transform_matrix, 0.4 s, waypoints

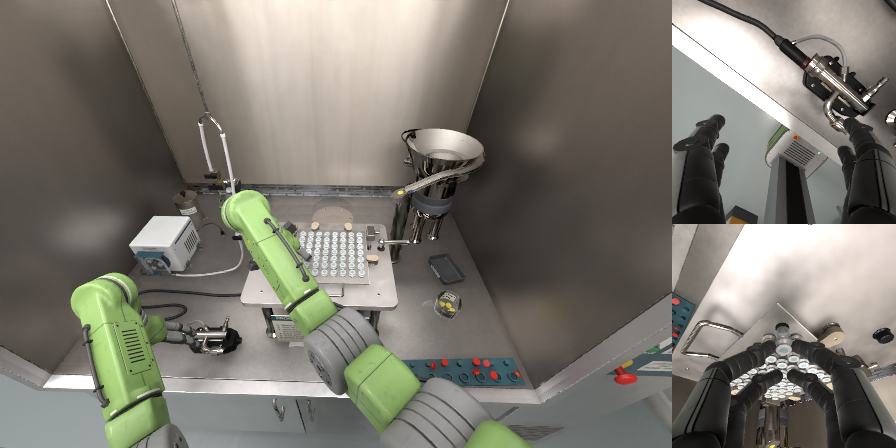R 607 104 274, 30 -30 -90, 70 71 0, 15, tips 18 -16 147, 18 16 147, -18 11 144, -18 -9 145. L 407 434 143, 0 0 -100, 57 -82 0, 126, tips 18 74 147, 18 -74 147, -18 -74 147, -18 74 147. Base. Head 0 41. Camera 118 3 830, 75 0 -66, 0 -100 0
right matrix: -0.644 0.702 0.303 0.607 0.635 0.712 -0.299 0.104 -0.426 0.000 -0.905 0.274; gripper: 0.015; thumb: 0.018 -0.016 0.147; index: 0.018 0.016 0.147; middle: -0.018 0.011 0.144; ring: -0.018 -0.009 0.145
left matrix: 0.820 0.572 0.001 0.407 0.572 -0.820 -0.001 0.434 0.000 0.001 -1.000 0.143; gripper: 0.126; thumb: 0.018 0.074 0.147; index: 0.018 -0.074 0.147; middle: -0.018 -0.074 0.147; ring: -0.018 0.074 0.147
base: 0.000 0.000 0.000
head: 0.000 0.714

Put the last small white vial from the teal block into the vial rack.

right matrix: -0.644 0.702 0.303 0.607 0.635 0.712 -0.299 0.103 -0.426 0.000 -0.905 0.271; gripper: 0.001; thumb: 0.018 -0.011 0.145; index: 0.018 0.009 0.145; middle: -0.018 0.010 0.144
left matrix: 0.820 0.572 0.001 0.407 0.572 -0.820 0.000 0.434 0.001 0.000 -1.000 0.143
